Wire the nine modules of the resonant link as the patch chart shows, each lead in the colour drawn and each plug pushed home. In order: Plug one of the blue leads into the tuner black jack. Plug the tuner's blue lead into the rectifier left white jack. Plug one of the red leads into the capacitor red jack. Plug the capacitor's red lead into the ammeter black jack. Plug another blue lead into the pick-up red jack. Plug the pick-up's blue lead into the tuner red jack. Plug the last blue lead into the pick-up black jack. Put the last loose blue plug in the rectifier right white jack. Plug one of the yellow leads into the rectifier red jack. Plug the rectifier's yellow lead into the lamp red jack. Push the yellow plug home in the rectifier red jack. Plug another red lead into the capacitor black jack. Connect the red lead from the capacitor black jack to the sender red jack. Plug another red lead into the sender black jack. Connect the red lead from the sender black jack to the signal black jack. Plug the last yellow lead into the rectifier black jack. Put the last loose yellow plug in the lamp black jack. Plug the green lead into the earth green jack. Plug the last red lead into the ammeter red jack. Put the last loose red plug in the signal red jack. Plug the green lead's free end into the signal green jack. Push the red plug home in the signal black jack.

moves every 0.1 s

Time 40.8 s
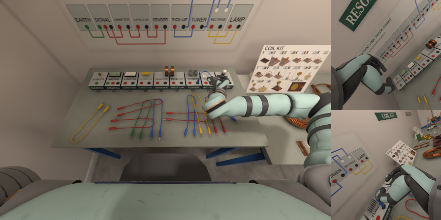C559 R559591348476522594597509523012t514522590i514556592m505537563e614565287 L427523343500600500499500400012t514478591i514444592m505463562e382514272 E500555

R496495499507506524500e496511500
R496494499509508530500e495513500
R497494499511510536500e494517498
R499495498513512541500e494521496
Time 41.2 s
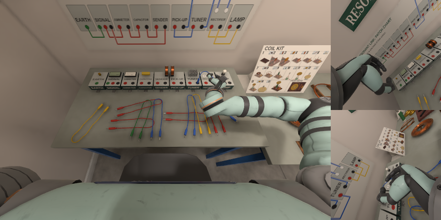C559 R557589348480503598589542517012t514522590i514556592m505537563e612571286 L427523343500600500499500400012t514478591i514444592m505463562e382514272 E500555

R502496497514515545500e494524494
R506498496515518550500e493526492
R510500495516521553500e493526490
R514503494516525555500e492528488
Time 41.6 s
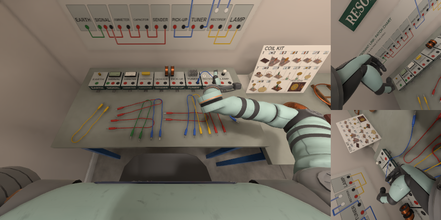C559 R560588347514477596544589515012t514522590i514556592m505537563e609583282 L427523343500600500499500400012t514478591i514444592m505463562e382514272 E500555

R517507493517528558500e491529485
R519512490518532559500e491529483
R520515488518535558500e490528481
R521518487518538557500e490528478
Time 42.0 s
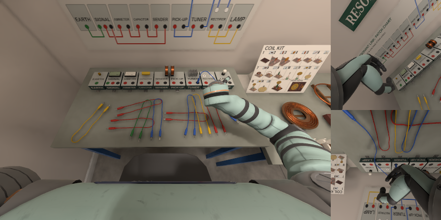C559 R571594342576498565465583543012t514522590i514556592m505537563e605595275 L427523343500600500499500400012t514478591i514444592m505463562e382514272 E500555

R522521486518541555500e489526476
R522522485518544553500e489525475
R522522484518545550500e490523474
R523522484518546545500e490521473
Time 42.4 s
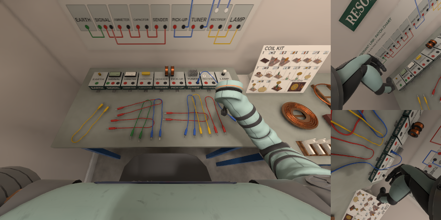C559 R581606335582555517462529588012t514522590i514556592m505537563e601607264 L427523343500600500499500400012t514478591i514444592m505463562e382514272 E500555

R523521484517546540500e490518473
R523520484516545536500e490516474
R523518484515543532500e491514475
R522516484514540527500e491511476
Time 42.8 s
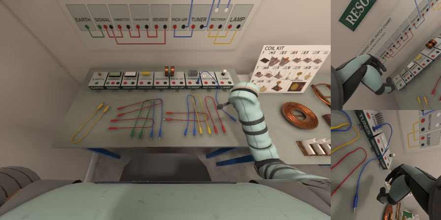C559 R589616327540591492523499597012t514522590i514556592m505537563e596614252 L427523343500600500499500400012t514478591i514444592m505463562e382514272 E500555

R521514484512537522500e492509479
R520512485510532518500e493507482
R517510487508527514500e494506485
R514507489507522511500e495504489
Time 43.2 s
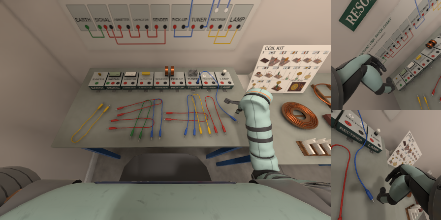C559 R597623321508600496567498574012t514522590i514556592m505537563e593617243 L427523343500600500499500400012t514478591i514444592m505463562e382514272 E500555

R511504492505516507500e497503492
R506502495503509504500e498501496
Re499500498
R500499498500501500500
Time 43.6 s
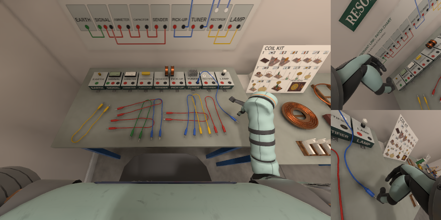C559 R600624319499600500578500562012t514522590i514556592m505537563e592618240 L427523343500600500499500400012t514478591i514444592m505463562e382514272 E500555

hold
hold
hold
hold
R501505500
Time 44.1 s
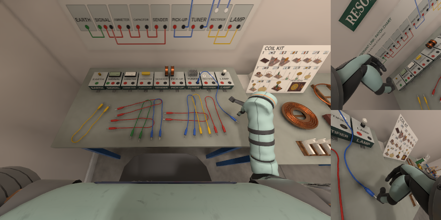C559 R600624319500600500579500562012t514522590i514556592m505537563e591618240 L427523343500600500499500400012t514478591i514444592m505463562e382514272 E500555

R500513500
R500521499
R500527499e512495487
R501528499e511495488
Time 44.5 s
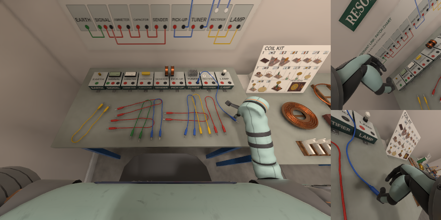C559 R599634319500600500579500562012t514522590i514556592m505537563e595617236 L427523343500600500499500400012t514478591i514444592m505463562e382514272 E500555

R501527498e508496491
R500521499e505498494
R500516499e503499496
R500510499500500500500e502499498
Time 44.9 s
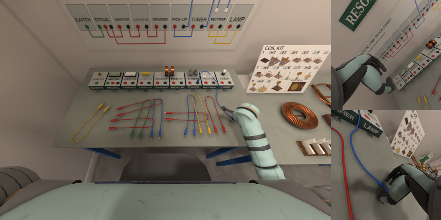C559 R600644319500600500579500562012t514522590i514556592m505537563e597616233 L427523343500600500499500400012t514478591i514444592m505463562e382514272 E500555

R500506499e501499499
R500502499e500499500
hold
hold
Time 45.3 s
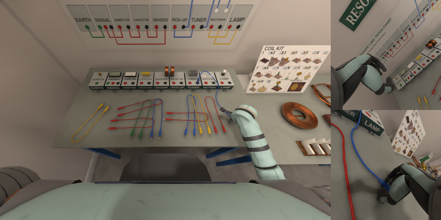C559 R600646319500600500579500562012t514522590i514556591m505537563e597616233 L427523343500600500499500400012t514478591i514444592m505463562e382514272 E500555

Rt500503500i500498500
Rt501505500i501495500
hold
Ri500496501
Rt500502500i500496501
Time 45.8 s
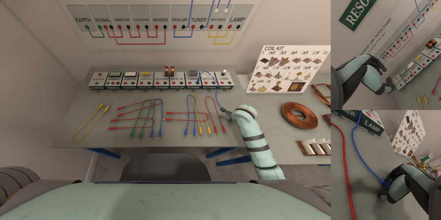C559 R600646319500600500579500562005t515527590i515551591m505537563e597616232 L427523343500600500499500400012t514478591i514444592m505463562e382514272 E500555

Ri500496501
Rt500502500i501496500
Rt500501499i500497499
Rt501510494i502490494m500500498
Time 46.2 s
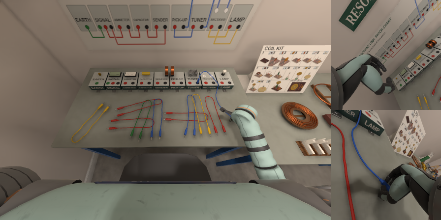C559 R600646319500600500579500562002t515528590i516548591m505537563e597616232 L427523343500600500499500400012t514478591i514444592m505463562e382514272 E500555

Rt502517489i503484489m500500497
Rt503519488i504483488
Rt503520489i504482488m500500497
hold
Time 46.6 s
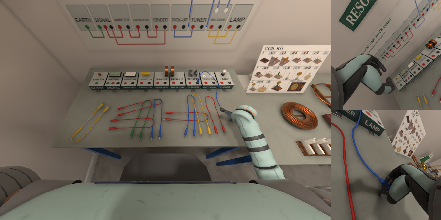C559 R600646319500600500579500562000t515530588i516547590m505537559e597616232 L427523343500600500499500400012t514478591i514444592m505463562e382514272 E500555

Rm500500497
hold
hold
R500494499i504482487m500500498
